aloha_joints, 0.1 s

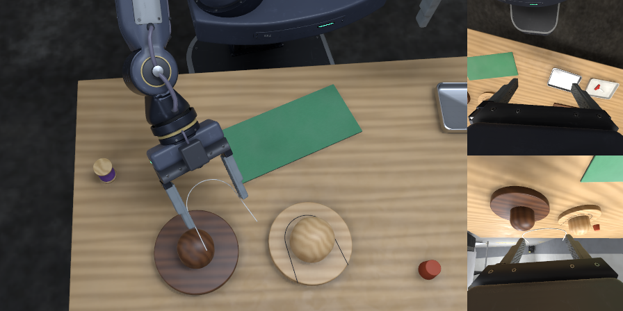R joints 1 18 -15 100 -126 -20 95, 602 -292 951, 77 24 -59, -29 96 0, 83. L joints -31 16 -5 77 -17 96 25, 424 134 1076, 0 0 -100, 0 100 0, 110. Torso joints 397. Camera 835 -328 1716, -37 10 -92, 23 97 1
[-0.537, 0.284, -0.091, 1.340, -0.291, 1.670, 0.441, 1.00, 0.025, 0.316, -0.257, 1.751, -2.192, -0.345, 1.651, 0.75, 0.397]

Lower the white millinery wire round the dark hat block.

[-0.537, 0.284, -0.091, 1.340, -0.291, 1.671, 0.441, 1.00, 0.065, 0.400, -0.289, 1.607, -2.201, -0.432, 1.665, 0.74, 0.397]
